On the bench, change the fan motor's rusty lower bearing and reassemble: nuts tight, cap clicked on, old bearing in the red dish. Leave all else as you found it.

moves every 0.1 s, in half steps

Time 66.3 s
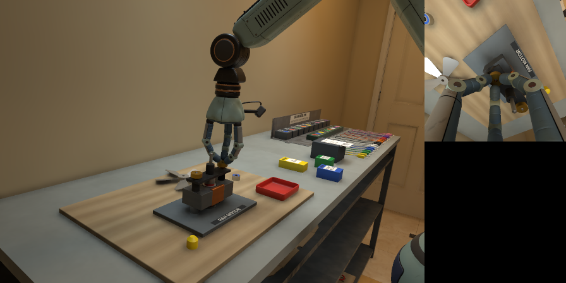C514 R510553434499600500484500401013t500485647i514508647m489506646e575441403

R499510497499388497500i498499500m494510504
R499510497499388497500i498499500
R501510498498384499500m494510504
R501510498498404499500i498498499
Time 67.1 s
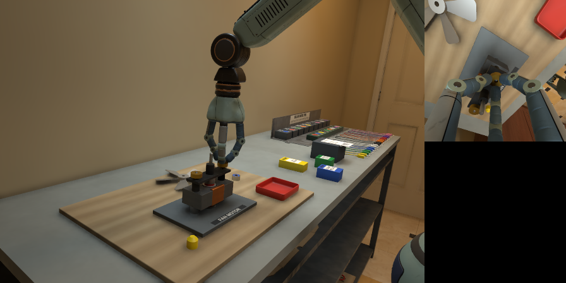C514 R510553434499600500578501438014t500485647i513509647m488508646e575441403

R501508498
R501500498
R500496500501516498500t500490500i506503499m484513503
R500496500501562498500i509505499m491503499
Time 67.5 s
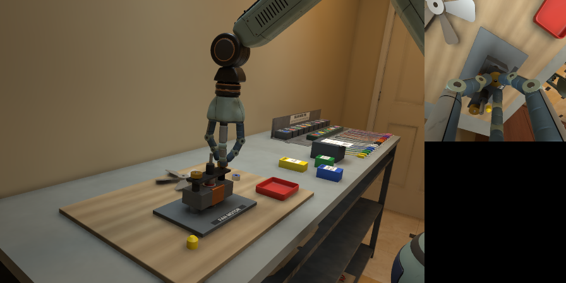C514 R510552434500600500577500437019t500485647i513507647m483515650e575441402

R500498500500600500500m497497497
R500500500500614500500m502494497
R499500502502618501500i502502501
R494502504502618501500m497492500
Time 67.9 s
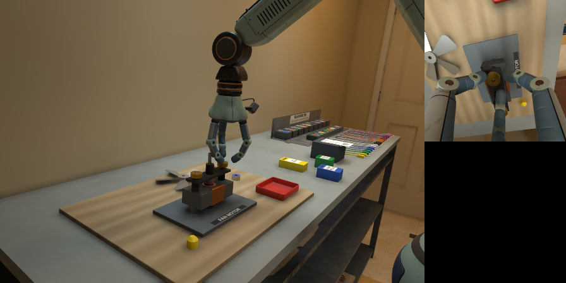C514 R511551434499600500506500400032t500475647i521512646m484516646e576441402

R495510502501600498500m494495501
R500518500500554500500m498499500
R503522499t500505500i495497500m503497500
R500514500
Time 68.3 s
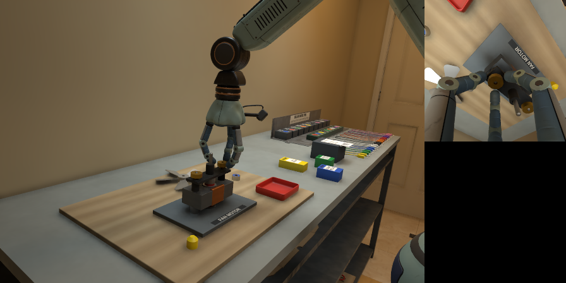C514 R510555434500600500460500408032t500476647i521512647m479512646e574442403

Rt500505500i495497500
Rt500505500i495497500m504498500
Rt500501500i499500499m504498500
Rm502499500
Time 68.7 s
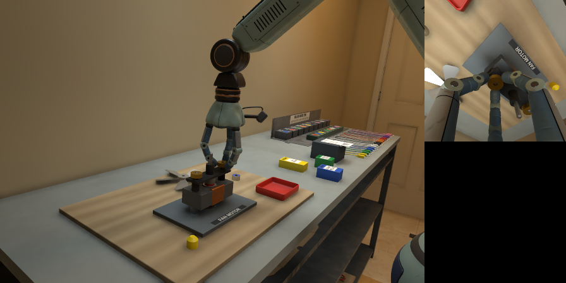C514 R510555434500600500461500408024t500481647i518510648m483510647e574442403

Rt500505498i493496497m505497498
Rt500509496i488493495m509495495
Ri488492495
R500498500i489493495m509495495
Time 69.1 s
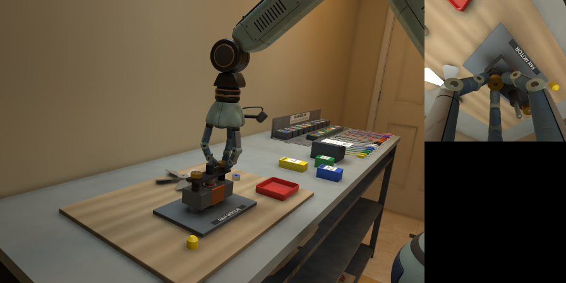C514 R510555434500600500461500408022t500481647i517510647m484509646e574442403

R500496500
R500494500i490493495
R500494500
R500494500
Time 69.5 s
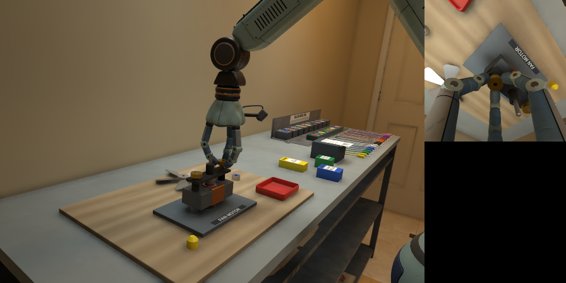C514 R510555434500600500461500408022t500481646i516510647m484509646e574442403

R500490500
R500482500
R500478500
hold
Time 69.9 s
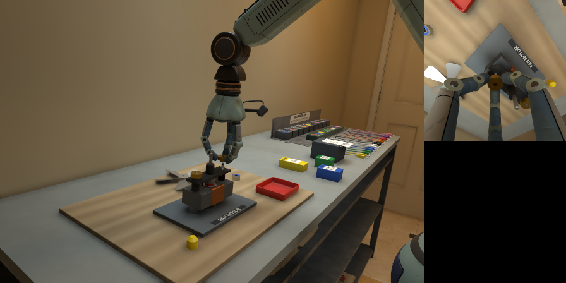C514 R510552434499600500461500408022t500481646i517510647m484509646e576441402

hold
hold
hold
R509496513500510500500
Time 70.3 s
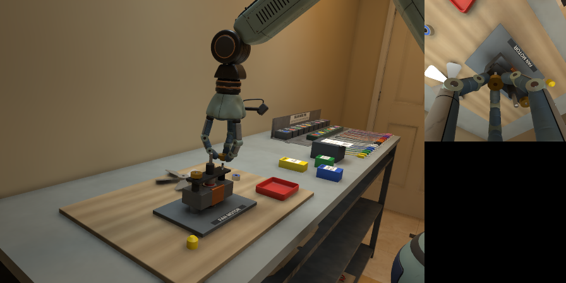C514 R510551434500600500460500408022t500481646i517510647m484509646e576441402

R520498531500522500500
R535514551500538500500t500507497i491493496m508496496
R545536565501550498500i492493496m508497496
R547554571499554497500
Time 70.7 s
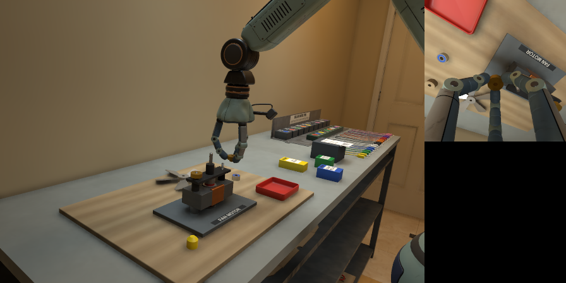C514 R518555446500600500435500424022t500481646i517509647m484509646e577441406

R546568568500558500500m507497497
R539580556500558500500i490493495m508495496
R528582541501552498500t500508497i489493495m509495496
R515570523503538499500t500509496i488492494m510494495
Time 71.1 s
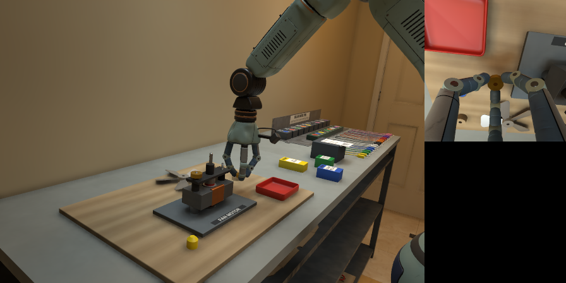C514 R525573457501600499410500457022t500481647i517509647m484509646e573449416

R506552510502524501500
R502536501500512500500
R501526498t500506498i492495497m506497498
R500514500t500502499i497498499m502499499
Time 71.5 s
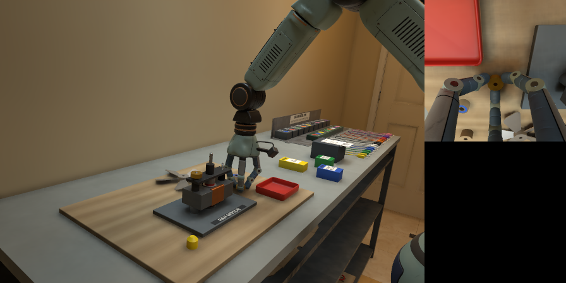C514 R526580458501600499407500464022t500481647i517510647m484509646e570453420

R500504500t500499500i501500500m499501500
Rt500497500i503501500m497501500
Rt500495500i504502500m496502500
hold
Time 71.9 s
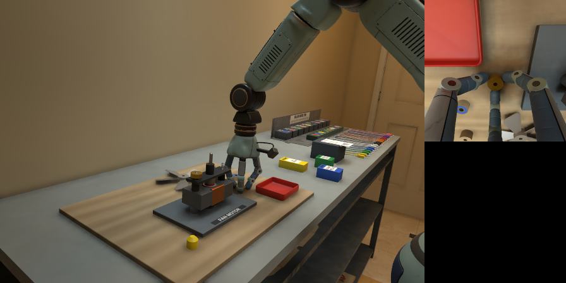C514 R526580458501600499407500464028t500478647i519511647m481510646e570453420

Ri503502500
Rm499501500
Ri501501499
Rm499501500
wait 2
R499474497502514501500
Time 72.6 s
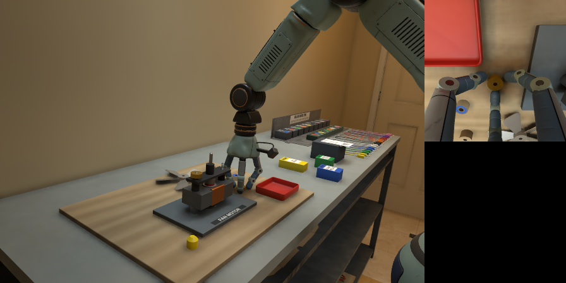C514 R526580458501600499407500464034t500476647i522513646m478512646e570453420

R497448496502534501500t500505500i495497500m504498500
R491434487500566500500i491495500m509495500
R483434476500592500500t500505500
R474434467500602500500t500505500i496498500m504498500
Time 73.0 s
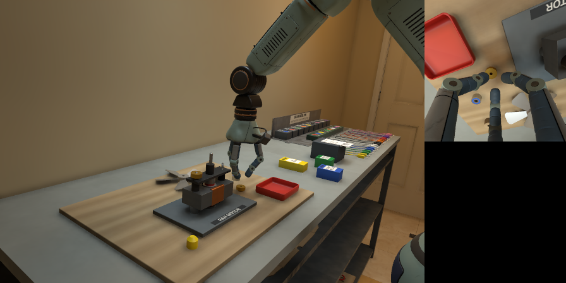C514 R524569456500600500400500499024t500480647i517510647m483510647e574447414

R472440463500604500500t500502499i498499499m501499499
R469444460500606500500t500505498i494497497m505497497
R467446454500608500500t500502499i498499499m502499499
R465448453500606500500t500504499i495497498m505497498
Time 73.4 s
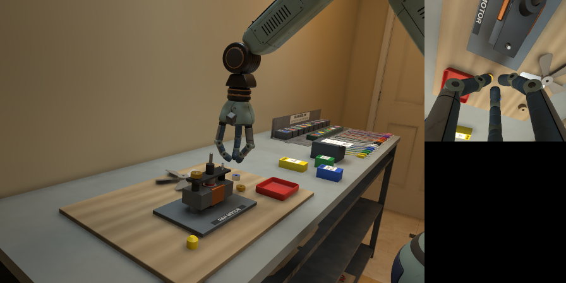C514 R517554446500600500436500577012t500485645i511507645m488507645e577442407

R464452452500606500500t500506498i493496497m507496497
R463456450502606501500t500506497i492495496m508495496
R462458447501606503500t500497502i504502503m496503503
R460462446499606502500t500495503m494504504
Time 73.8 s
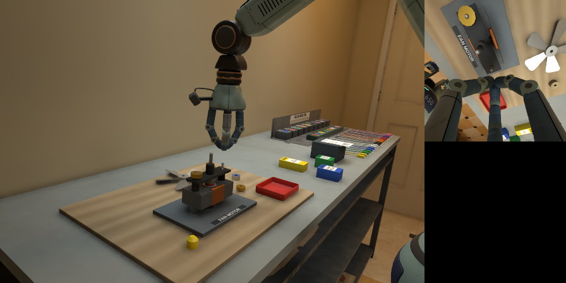C514 R509544435499600501509499600002t500489644i507503643m493504643e578439401

R460466446499606502500
R456474442500608500500t500499501i503502501
R456482440500606500500
R459502443500602500500
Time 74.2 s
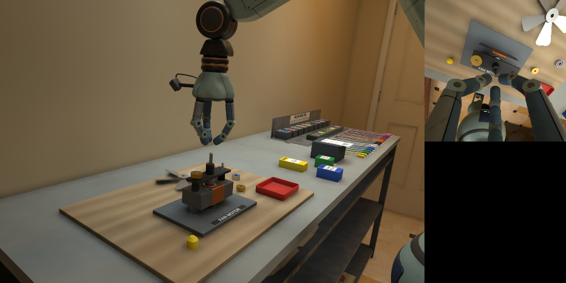C514 R500539422500600501578500563014t500485647i513507647m487507647e575439396

R464520452499594502500
R475536469499586502500
R488542485499572502500
R496530494500544500500
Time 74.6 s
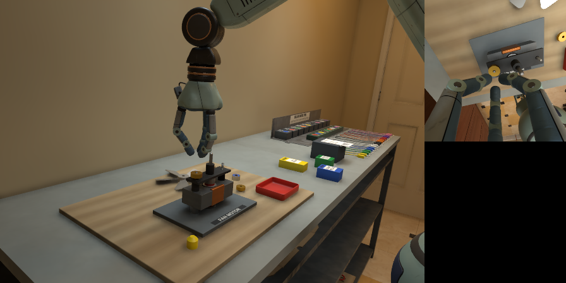C514 R495545415500600500600500505014t500485647i513507647m487507647e570442395

R499510497500516500500
R500500500
hold
R500502500
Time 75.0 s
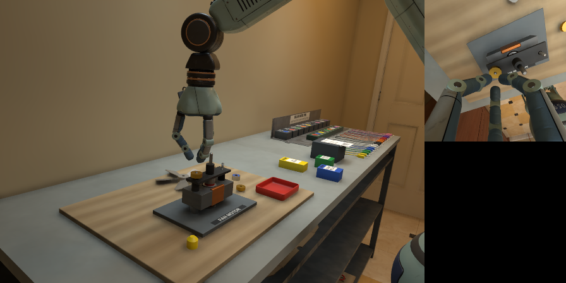C514 R495546414500600500600500498014t500485647i513507647m487507647e569443395

R499514502
R499528502
R500532500500498500500
R500530500
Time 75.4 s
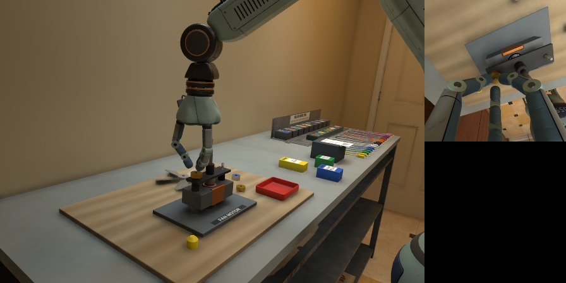C514 R494552414500600500600500499014t500485647i513507647m487507647e567444396

R500524500
R500518500499492502500
R500512500500450500500
R499512502500406500500
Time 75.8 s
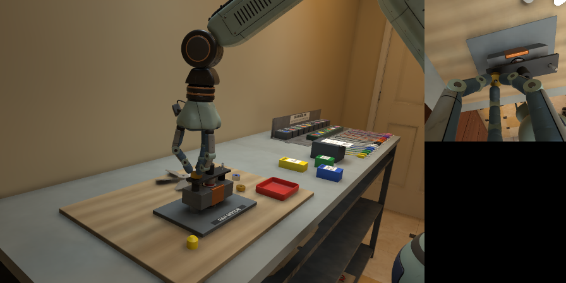C514 R495554414500600500597500524013t500485647i513508647m488506645e566445396

R499510502500384500500
R499510502500380500500
R499510502501378498500m499503503
R498510504500376500500i500499500m499504503
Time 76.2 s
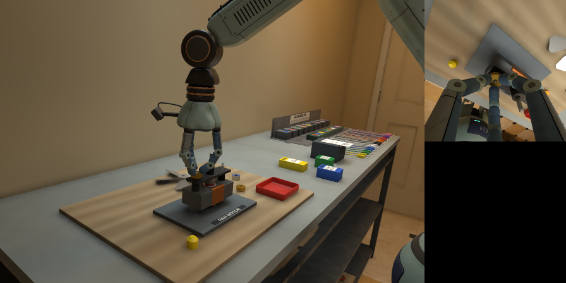C514 R495554414500600500544500590013t500485647i513508646m487505645e566445396

R496510503500378500500m499505503
R497510501500378500500
R497510501500378500500m499507503
R497510501498380499500
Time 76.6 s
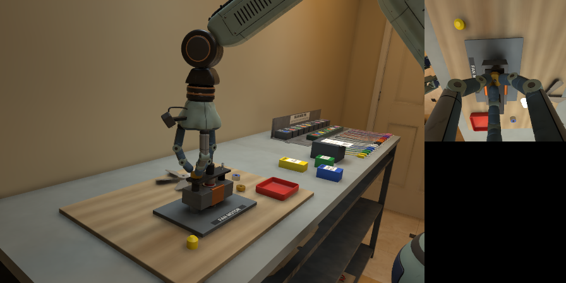C514 R495554414500600500457500590013t500485647i513507646m488504645e566445396

R497510501498378499500m498508504
R497510501500376500500m498509504
R497510501500380500500m497510504
R497510501498380499500m496511504
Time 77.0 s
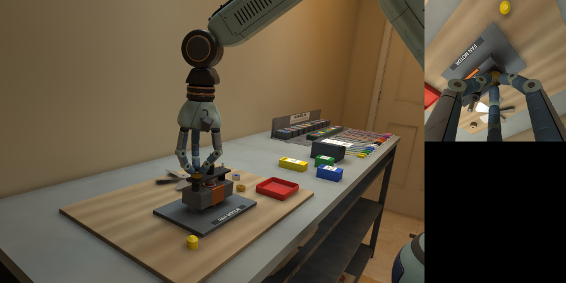C514 R495554414499600500403499523012t500485647i513507646m489504645e566445396

R497510501498380499500t500500499i500501500
R497510501498376499500m495512504
R498510499500378500500m494512505
R498510499501378498500m494513505
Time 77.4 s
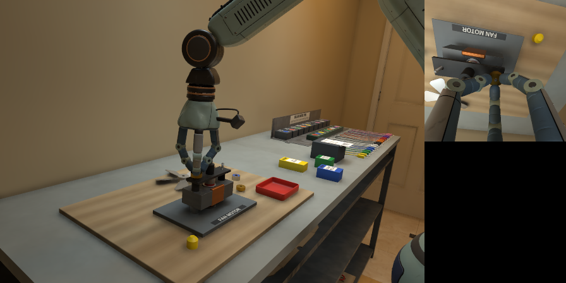C514 R495554415499600500421499438013t500485646i514508647m490505645e566445396

R498510499501376498500m493513505
R498510499499376497500t500500501m492513505
R498510499498380499500i498498500
R498512499500378500500m491513506
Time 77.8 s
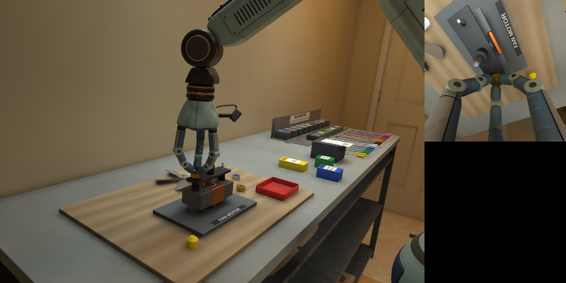C514 R494554415499600500499500400014t500485647i514509647m490507646e566445396

R499512497501378498500m490512506
R499512497501378498500
R501512498501378498500i497496499m489512505
R501512498501386498500
